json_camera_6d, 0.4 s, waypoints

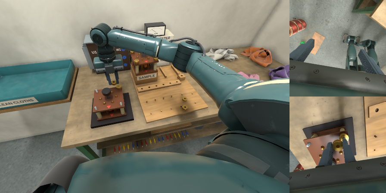R -147 -71 568, 0 67 74, 97 -17 16, 24. L -468 134 149, 0 67 74, 87 -37 34, 110. Base. Head -30 48. Camera 513, 0 -67 -74
{"right": {"position": [-0.147, -0.071, 0.568], "rotation": [-0.235, -0.718, 0.655, 0.972, -0.175, 0.157], "gripper": 0.024}, "left": {"position": [-0.468, 0.134, 0.149], "rotation": [-0.500, -0.641, 0.583, 0.866, -0.369, 0.337], "gripper": 0.110}, "base": [0.000, 0.000, 0.000], "head": [-0.522, 0.832]}

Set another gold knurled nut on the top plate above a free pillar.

{"right": {"position": [-0.227, -0.058, 0.556], "rotation": [-0.233, -0.721, 0.653, 0.973, -0.172, 0.157], "gripper": 0.001}, "left": {"position": [-0.468, 0.134, 0.149], "rotation": [-0.500, -0.641, 0.582, 0.866, -0.370, 0.336], "gripper": 0.110}, "base": [0.000, 0.000, 0.000], "head": [-0.522, 0.832]}
